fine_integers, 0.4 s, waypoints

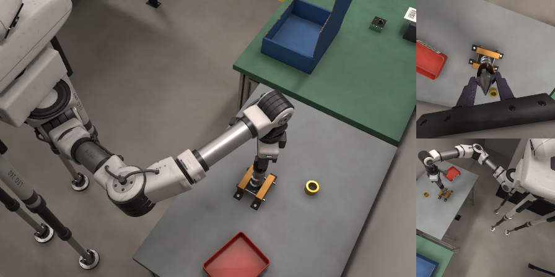R 780 158 1011, -1 0 -100, -38 93 0, 38. Base. Camera 867 -364 1932, -23 48 -85, 90 43 0
78009,15784,101146,6038,-30703,27,3840,0,0,0

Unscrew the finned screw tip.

78172,15657,101139,9145,-29996,30,67,0,-3,-1
